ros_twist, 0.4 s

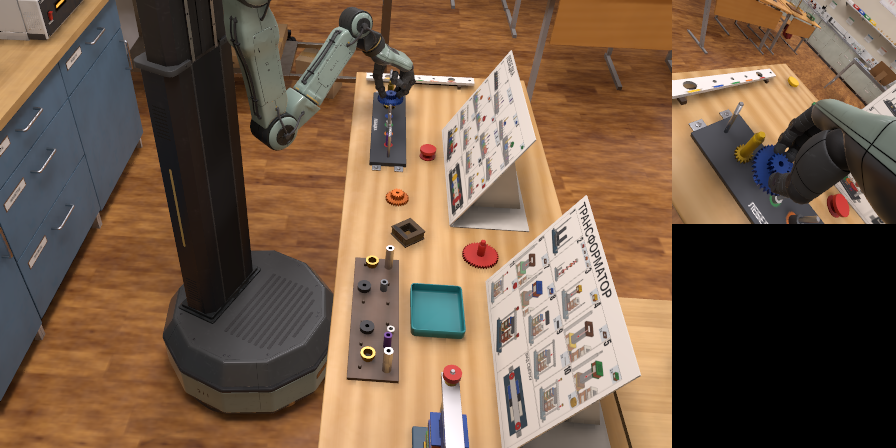R 268 402 96, 0 0 -100, 71 71 0, 26, tips 19 32 148, 31 78 150, 8 78 150, -13 52 67. Base. Camera 905 -1143 1053, -35 66 -66, 88 48 2

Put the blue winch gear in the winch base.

twist: {linear: {x: 0.000, y: 0.000, z: -0.091}, angular: {x: 0.00, y: 0.00, z: 0.00}}
gripper: {position: 0.011}
thumb: {thumb_x: 0.000, thumb_y: 0.000, thumb_z: 0.000}
index: {index_x: 0.000, index_y: 0.000, index_z: 0.000}
middle: {middle_x: 0.000, middle_y: 0.000, middle_z: 0.000}
ring: {ring_x: 0.000, ring_y: 0.000, ring_z: 0.000}
cmd_vel: {linear: {x: 0.000, y: 0.000}, angular: {z: 0.000}}
